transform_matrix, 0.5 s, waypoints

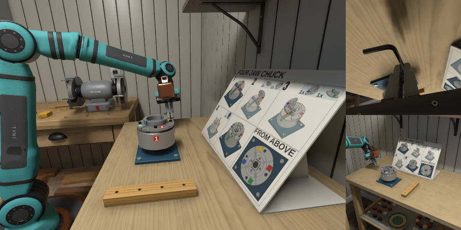R 651 169 919, 7 -54 -84, 99 -3 11, 5. Camera 646 -569 1134, 2 96 -28, 100 -3 -4
matrix: 0.083 0.994 0.074 0.651 0.843 -0.030 -0.537 0.169 -0.532 0.107 -0.840 0.919; gripper: 0.005

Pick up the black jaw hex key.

matrix: 0.433 0.868 0.243 0.588 0.899 -0.437 -0.040 0.099 0.071 0.236 -0.969 0.992; gripper: 0.000
